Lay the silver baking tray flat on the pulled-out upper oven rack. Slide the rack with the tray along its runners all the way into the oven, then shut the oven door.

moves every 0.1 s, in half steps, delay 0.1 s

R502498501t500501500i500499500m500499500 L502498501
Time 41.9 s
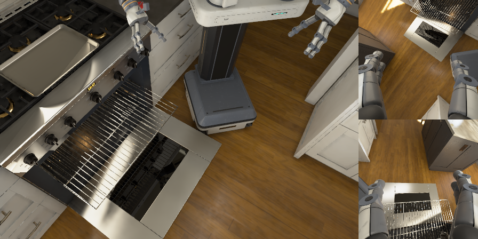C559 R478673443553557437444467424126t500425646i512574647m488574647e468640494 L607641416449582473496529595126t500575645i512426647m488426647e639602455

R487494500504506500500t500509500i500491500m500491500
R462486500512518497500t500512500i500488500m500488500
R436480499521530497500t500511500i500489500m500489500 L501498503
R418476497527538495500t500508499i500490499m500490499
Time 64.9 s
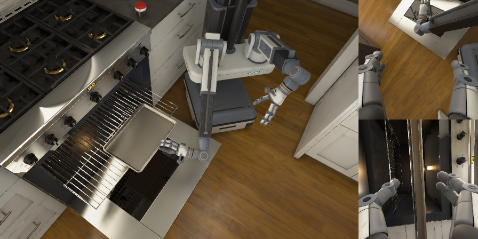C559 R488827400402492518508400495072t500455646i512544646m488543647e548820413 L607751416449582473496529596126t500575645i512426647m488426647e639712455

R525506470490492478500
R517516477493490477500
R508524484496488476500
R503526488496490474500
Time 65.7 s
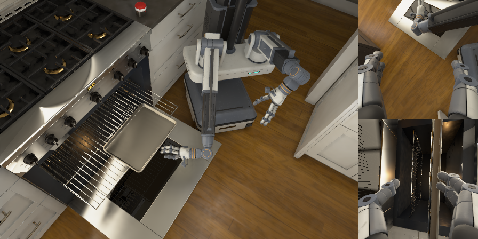C559 R491834394402521506479402501072t500455646i512544646m488543647e551811413 L607751416449582473496529596126t500575645i512426647m488426647e639712455

R471496520
R464496525m500501500
R458498529
R448498536
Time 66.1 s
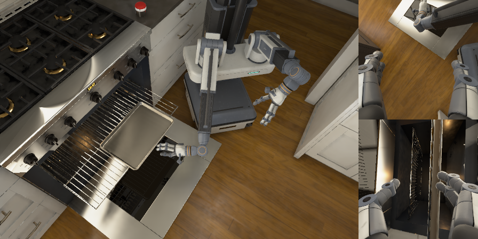C559 R484834398402521506479402501072t500455646i512544646m488543647e546810417 L607751416449582473496529596126t500575645i512426647m488426647e639712455

R442496539
R439496542
R441498541m500502500
R442498539
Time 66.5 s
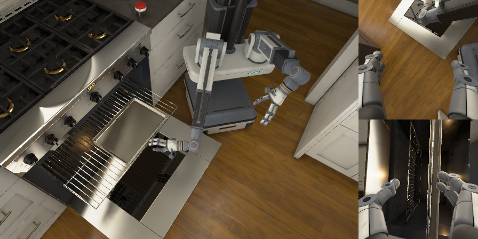C559 R472834406402521506479402501072t500455646i512544646m488543647e537810424 L607751416449582473496529596126t500575645i512426647m488426647e639712455

R449496534
R461496526
R480496515
R498492504
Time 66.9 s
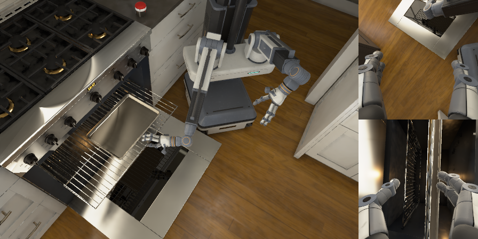C559 R463834412402521506479402501072t500455646i512544646m488544646e528810430 L607751416449582473496529596126t500575645i512426647m488426647e639712455

R506490496
hold
R503496499m500499500
hold
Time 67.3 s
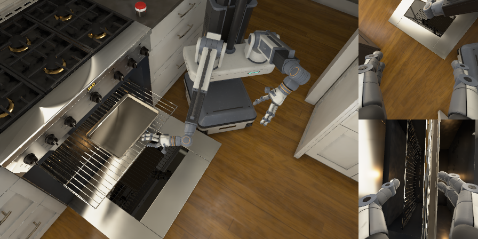C559 R463833412402521506479402501073t500455646i512544646m488545647e528809430 L607751416449582473496529596126t500575645i512426647m488426647e639712455

hold
hold
hold
R501500498
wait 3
